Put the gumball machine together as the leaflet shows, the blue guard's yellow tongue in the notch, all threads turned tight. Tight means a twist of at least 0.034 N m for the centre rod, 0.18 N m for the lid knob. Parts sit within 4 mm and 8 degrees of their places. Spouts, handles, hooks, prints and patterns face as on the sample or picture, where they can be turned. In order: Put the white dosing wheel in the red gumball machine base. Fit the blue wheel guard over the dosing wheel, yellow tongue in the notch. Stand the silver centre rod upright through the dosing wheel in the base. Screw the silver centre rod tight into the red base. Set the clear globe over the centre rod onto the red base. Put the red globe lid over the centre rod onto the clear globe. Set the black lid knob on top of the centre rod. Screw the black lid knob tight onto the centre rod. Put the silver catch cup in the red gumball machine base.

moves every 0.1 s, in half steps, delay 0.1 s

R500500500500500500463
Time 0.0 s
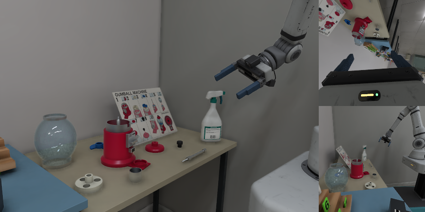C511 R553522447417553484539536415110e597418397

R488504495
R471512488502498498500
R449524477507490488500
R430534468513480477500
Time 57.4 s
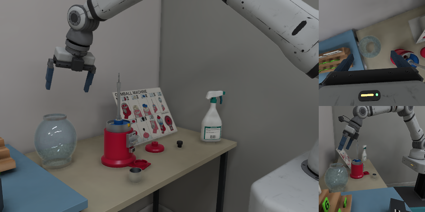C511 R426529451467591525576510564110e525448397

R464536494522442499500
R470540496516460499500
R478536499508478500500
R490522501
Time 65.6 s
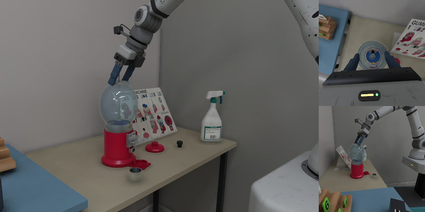C511 R465524464457588518539500592078e553429399

R500498500
hold
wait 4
R506482496
R514466495500500500490
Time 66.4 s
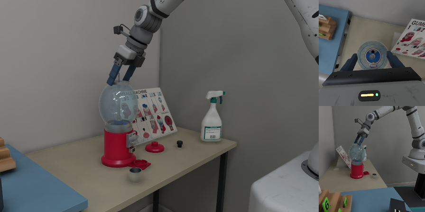C511 R465523464457588518539500592087e553429399

R530458496498498500500
R546468500496498500500
R570492510488496499500
R591518517484494499500
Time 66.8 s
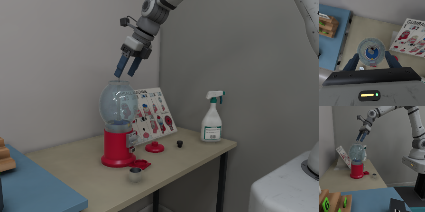C511 R472516464457589516538502593077e558425397

R599548531484492499500
R594568539488492497500
R578588548
R561600555500496496500
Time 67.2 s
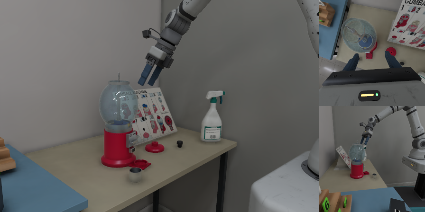C511 R491526470457590505533511594077e564425402

R545608562506498496500
R535610564508498496500
R527612563512500497500
R523612561512500497500
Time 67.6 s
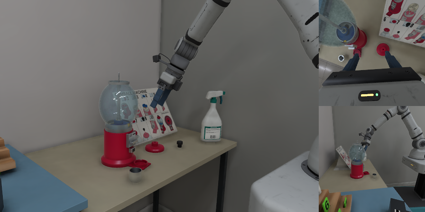C511 R500548482459591507531507595077e562433415

R515604553510502499500
R508592542508502498500
R501568526
R495546512
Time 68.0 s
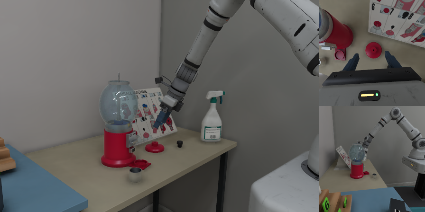C511 R502569492460591513532500595077e557446428

R496522504
hold
R500500500
hold
hold
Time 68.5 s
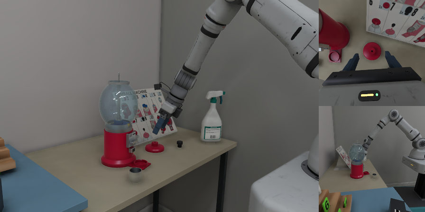C511 R502573493460591514532500595077e556450431

R494520502500500500466
R488540501
R484558503
R484556505
R486546505
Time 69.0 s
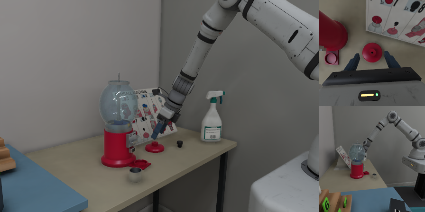C511 R500580494460591513532500595068e553455434

R488536503
R494518502
hold
hold
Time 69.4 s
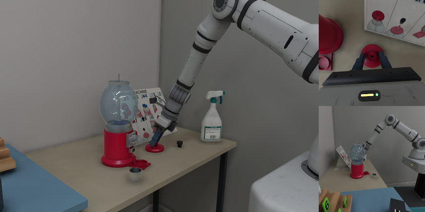C511 R497588494460591514532500595043e550461437

hold
hold
R500500500500500500476
hold
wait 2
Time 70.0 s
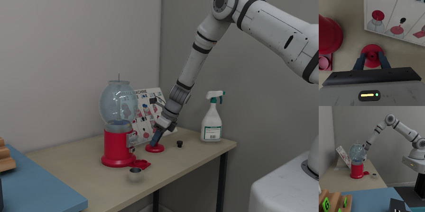C511 R497588494460591514532500595035e550461437

hold
hold
R500488500
R500470498500500500492
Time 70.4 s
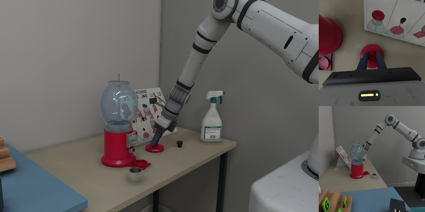C511 R497588494460591514532500595025e550461437

R498442496
R494414492500504502500
R489390487502508502500
R485376483504512502500
